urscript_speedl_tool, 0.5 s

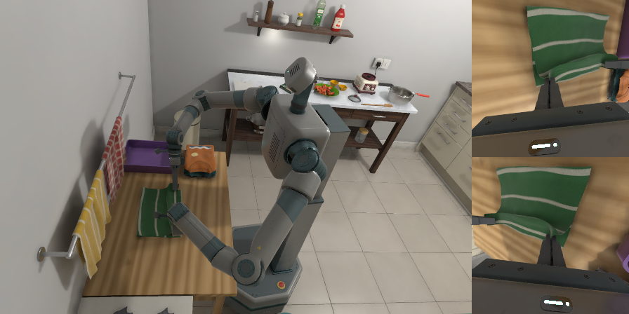R -154 1185 1105, 8 90 -43, -17 44 88, 2. L -111 1185 866, -8 90 44, -16 -44 88, 2. Base. Camera 1238, 9 65 76, 99 -13 0

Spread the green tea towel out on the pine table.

speedl(in_tool([-0.017, 0.012, 0.028, -0.03, 0.01, 0.00]), a=5) # right
rq_move(252) # right
speedl(in_tool([-0.018, -0.013, 0.027, 0.02, 0.00, 0.01]), a=5) # left
rq_move(252) # left
set_base([0.000, 0.000, 0.000])
